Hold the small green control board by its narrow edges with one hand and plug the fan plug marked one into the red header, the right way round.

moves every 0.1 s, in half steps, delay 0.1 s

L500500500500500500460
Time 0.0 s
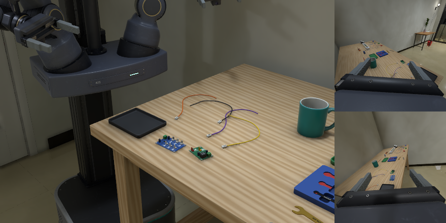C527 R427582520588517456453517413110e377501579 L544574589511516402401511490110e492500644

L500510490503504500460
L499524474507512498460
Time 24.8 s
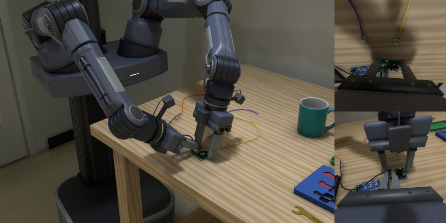C527 R515648486571556543551500414007e434564506 L521653484478597487551500414059e534570566

hold
hold
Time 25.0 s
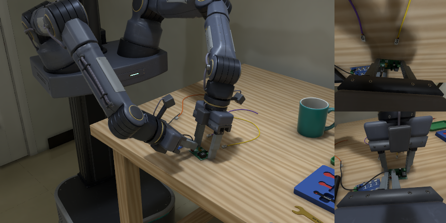C527 R515648486571556543551500414007e434564506 L521653484477597487551500414059e534570566

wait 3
R499496502501500498511
hold
hold
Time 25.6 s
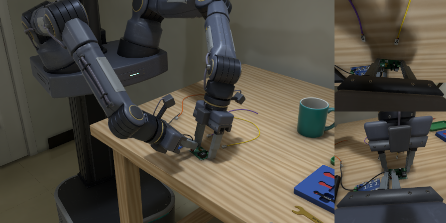C527 R515648486571556543552500414007e434564506 L521653484477597487551500414059e534570566

hold
R499496502
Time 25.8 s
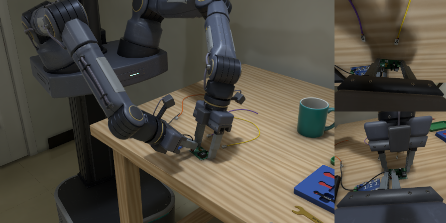C527 R515648486571555543551500414017e434564506 L521653484478597487551500414059e534570566

hold
R494500498
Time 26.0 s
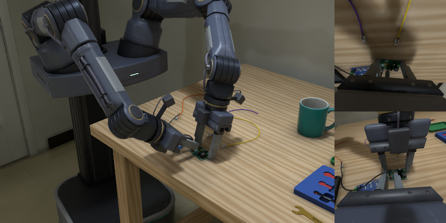C527 R515648486571555543551500414018e434564506 L521653484478597487551500414059e534570566

R485498494
R471494486
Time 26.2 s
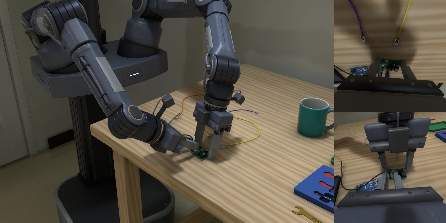C527 R514648485571555543551500414018e433564506 L521653484478597487551500414059e534570566

R460490477
R450482470
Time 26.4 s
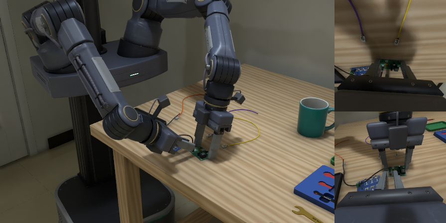C527 R508646482571555543551500414018e431563505 L521653484478597487551500414059e534570566

R442472467
R441462466
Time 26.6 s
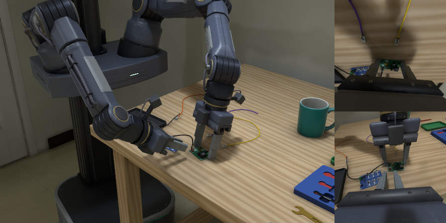C527 R502643478571555543551500414018e427561504 L521653484478597487551500414059e534570566

R442450467 L499498502
R453452473
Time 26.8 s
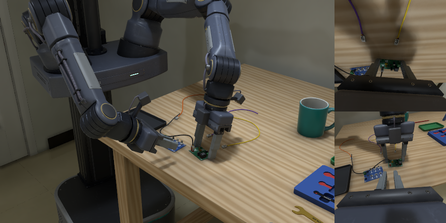C527 R498639476571555543551500414018e423558503 L521653484478597487551500414059e534570566

R469462482
R480476490
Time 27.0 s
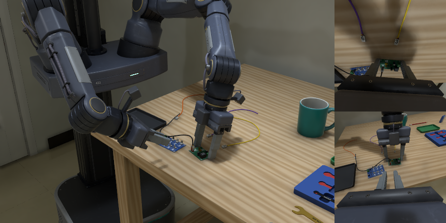C527 R494635473571555543551500414018e421555503 L521653484478597487551500414059e534570566

R492488497
hold
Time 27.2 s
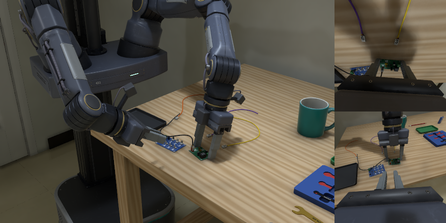C527 R493634473571555543551500414018e420555503 L521653484478597487551500414059e534570566

R500498503
hold
L500496503500500500511
hold
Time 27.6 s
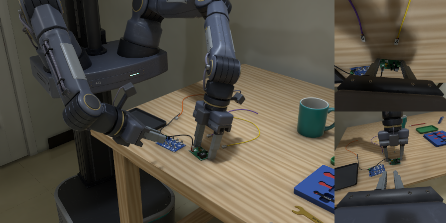C527 R493634473571555543551500414018e420555503 L521653484478597487551500414059e534570566

hold
hold
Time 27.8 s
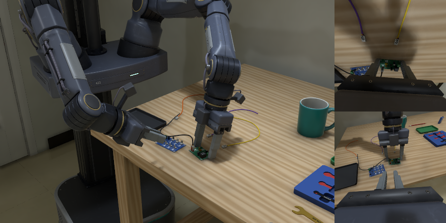C527 R493634473571555543551500414018e420555503 L521653484478597487551500414067e534570566

hold
L498500503
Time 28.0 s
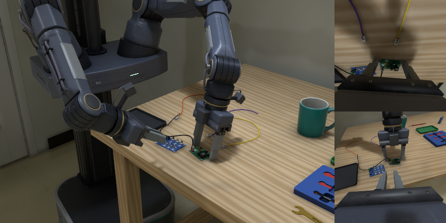C527 R493634473571555543551500414018e420555503 L521653484478597487551500414070e534570566

L498496503
L499490502
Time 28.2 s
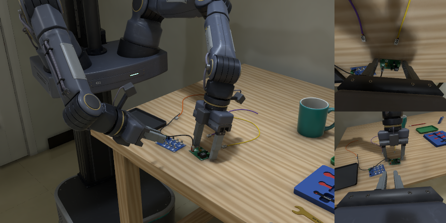C527 R493634473571555543551500414018e420555503 L521653484478597487551500414070e534570566

L499476502
L499462502
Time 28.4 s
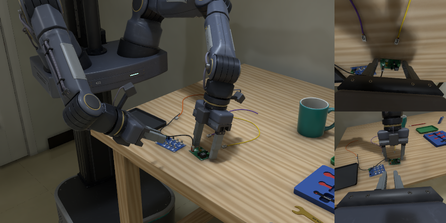C527 R493634473571555543551500414018e420555503 L521652484478597487551500414070e534569566

L500444503
L500430503
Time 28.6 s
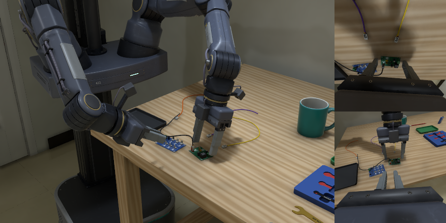C527 R493634473571555543551500414018e420555503 L521647484478597487551500414070e534566567

L499428502
L499434502
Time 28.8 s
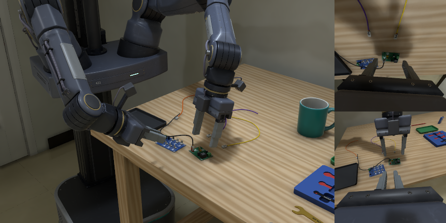C527 R493634473571555543551500414018e420555503 L521640484478597487551500414070e533562568

L499446502
L498464503
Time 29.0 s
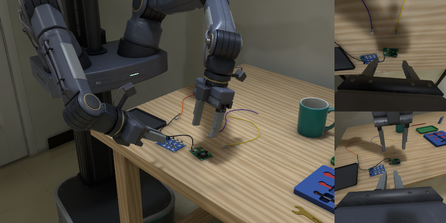C527 R493634473571555543551500414018e420555503 L521633484478597487551500414070e533559568

L499480502
hold
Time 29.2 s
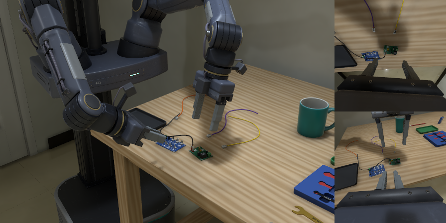C527 R493634473571555543551500414018e420555503 L521630484478597487551500414070e533558569

hold
hold
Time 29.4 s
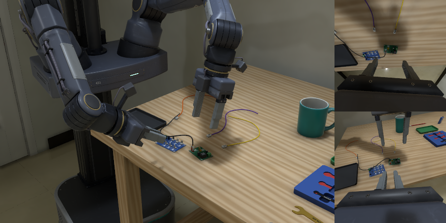C527 R493634473571555543551500414018e420555503 L521630484478597487551500414070e533558569

hold
hold
L499500504
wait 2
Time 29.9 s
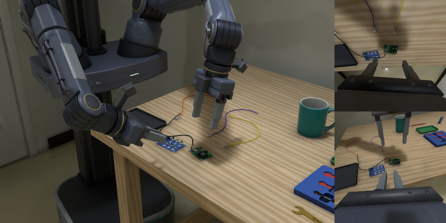C527 R493634473571555543551500414018e420555503 L521630484478597487551500414070e533558569

L500498503
hold
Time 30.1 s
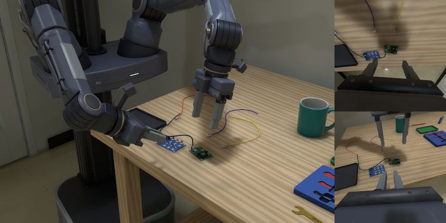C527 R493634473571555543551500414018e420555503 L521630484478597487551500414070e533558569

hold
hold
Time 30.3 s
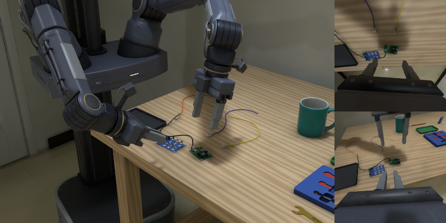C527 R493634473571555543551500414018e420555503 L521630484478597487551500414070e533558569

hold
hold
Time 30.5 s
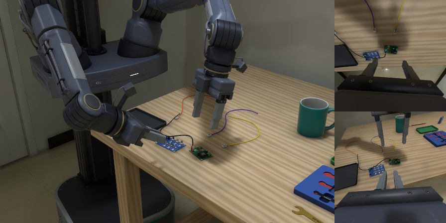C527 R493634473571555543551500414018e420555503 L521630484478597487551500414070e533558569

hold
hold
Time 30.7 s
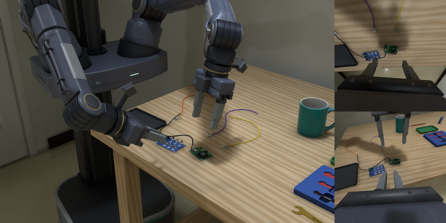C527 R493634473571555543551500414018e420555503 L521630484478597487551500414070e533558569

done
